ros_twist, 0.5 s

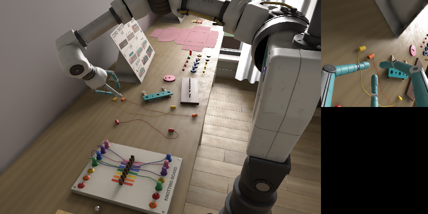R 602 -253 83, -9 -65 -75, -83 -37 42, 26, tips 0 -19 199, 17 10 200, -17 10 200. Base. Camera 114 502 645, 28 -76 -59, -93 -36 1

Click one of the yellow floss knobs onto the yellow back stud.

twist: {linear: {x: 0.054, y: -0.055, z: -0.067}, angular: {x: -0.31, y: -0.15, z: -0.17}}
gripper: {position: 0.027}
thumb: {thumb_x: 0.000, thumb_y: 0.000, thumb_z: 0.000}
index: {index_x: 0.000, index_y: 0.000, index_z: 0.000}
middle: {middle_x: 0.000, middle_y: 0.000, middle_z: 0.000}
cmd_vel: {linear: {x: 0.000, y: 0.000}, angular: {z: 0.000}}
